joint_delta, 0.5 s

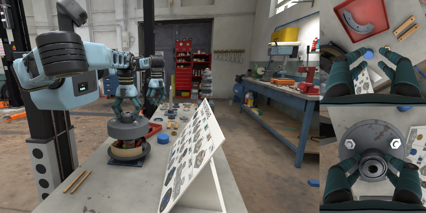R joints 104 37 -95 126 101 -87 88, 343 -76 1038, -1 0 -100, 100 0 -1, 48, tips 19 -31 130, 19 33 131, -19 33 131, -19 -32 131. L joints 98 52 -91 115 96 -93 -71, 426 174 1040, 0 0 -100, 70 71 0, 26, tips 19 21 131, 19 -21 131, -19 -21 131, -19 21 131. Torso joints 732. Base. Camera 584 -749 1258, -15 96 -25, 99 15 -1

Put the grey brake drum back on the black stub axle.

R490500480508474521506485t500534487i500450474m500450474r500549474 L499503500504499501502501t500500500i500500500m500500500r500500500 T501 B500500500
